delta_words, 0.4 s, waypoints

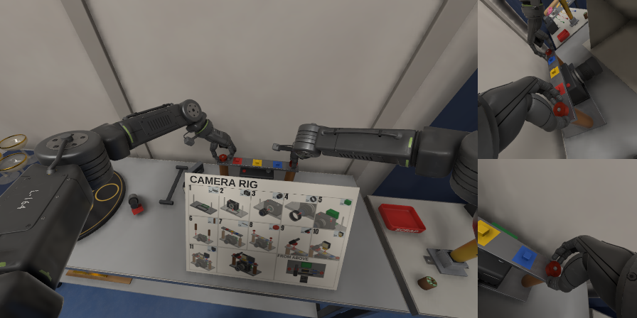R 190 478 471, 0 100 0, 28 0 96, 31, tips 11 18 104, 20 62 105, 5 62 105, -8 34 50, -18 33 45. L -57 477 500, 0 100 0, -100 0 -8, 30, tips 13 -18 104, 21 -61 105, 5 -62 105, -8 -34 49, -18 -33 45. Base. Camera 1427, 0 70 72, 100 0 0

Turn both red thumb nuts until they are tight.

R up 1 ccw 19 open 1t501499501i500500500m500501500r500500503l500499503 L away 2 ccw 20 tipleft 1 open 3t499502500i499499500m500500500r500500503l500500503 B500500500
